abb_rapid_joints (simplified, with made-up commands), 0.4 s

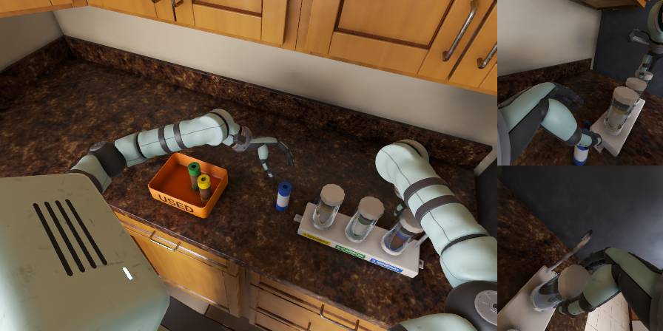R joints 105 67 -98 82 122 -125 165, 557 -402 176, 1 1 -100, 2 -100 -1, 63, tips 12 1 104, 18 77 105, 4 78 106. L joints 72 37 -48 87 99 -55 66, 552 -66 185, -28 -71 -65, -93 37 0, 56, tips 13 -5 105, 18 -74 105, 4 -73 105. Torso joints 273. Base. Camera 78 -210 777, 57 29 -77, 46 -89 1
T_ROB_R: MoveAbsJ [104.7,67.3,-97.8,82.0,122.0,-124.6,164.6], v10, fine, tool0;
T_ROB_R: g_MoveTo 63.5;
T_ROB_R: Set_thumb [12.5,1.3,104.4];
T_ROB_R: Set_index [17.7,77.1,105.4];
T_ROB_R: Set_middle [3.7,77.5,105.7];
T_ROB_L: MoveAbsJ [72.2,36.8,-48.0,87.3,98.8,-54.8,65.7], v10, fine, tool0;
T_ROB_L: g_MoveTo 55.8;
T_ROB_L: Set_thumb [13.1,-5.1,104.7];
T_ROB_L: Set_index [17.9,-73.6,105.5];
T_ROB_L: Set_middle [3.6,-73.3,105.2];
Set_torso [273.2];
Set_base [0.0,0.0,0.0];

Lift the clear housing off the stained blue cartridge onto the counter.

T_ROB_R: MoveAbsJ [119.1,51.6,-132.3,63.3,150.7,-119.0,174.8], v400, fine, tool0;
T_ROB_R: g_MoveTo 63.8;
T_ROB_R: Set_thumb [12.4,0.4,104.4];
T_ROB_R: Set_index [17.3,77.5,105.4];
T_ROB_R: Set_middle [3.7,77.3,105.7];
T_ROB_L: MoveAbsJ [72.2,36.8,-48.1,87.3,98.7,-54.8,65.8], v10, fine, tool0;
T_ROB_L: g_MoveTo 56.0;
T_ROB_L: Set_thumb [13.1,-5.2,104.7];
T_ROB_L: Set_index [17.9,-73.8,105.5];
T_ROB_L: Set_middle [3.7,-73.5,105.3];
Set_base [0.1,0.0,0.0];
